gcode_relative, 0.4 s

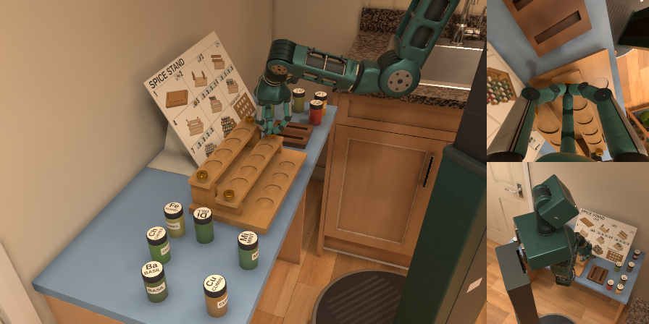R 348 266 95, 0 1 -100, -97 25 0, 7, tips 0 -13 152, 9 5 151, -10 6 151. Base. Camera -497 797 680, 73 -38 -57, -48 -88 -3

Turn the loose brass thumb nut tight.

G91 G1 X0.8 Y-0.1 Z9.4 A-0.1 B0.0 C-23.0 S7.8
M100 (index) -1.3 -0.1 -0.9
